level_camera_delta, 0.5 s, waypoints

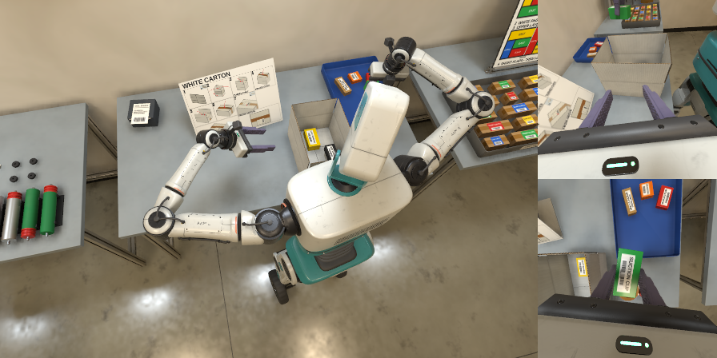R 430 976 840, -4 98 17, 100 4 0, 48. L 3 1007 635, 73 58 36, 44 0 -90, 70. Base. Camera 1264, 1 91 42, 100 -1 0

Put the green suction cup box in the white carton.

R383473408499489500490 L500500500 B500500500
